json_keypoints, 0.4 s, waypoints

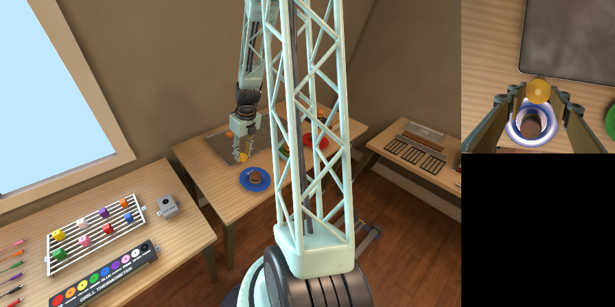R 578 -283 94, 2 0 -100, 0 -100 0, 53. Camera 47 163 765, 59 -41 -69, -57 -82 0
{"arm": {"points": [574.9, -283.0, 214.0, 577.7, -246.7, 93.9, 577.5, -319.7, 94.0]}}

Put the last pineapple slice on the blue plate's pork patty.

{"arm": {"points": [509.1, -281.5, 219.4, 509.4, -245.0, 99.5, 509.1, -317.5, 99.3]}}
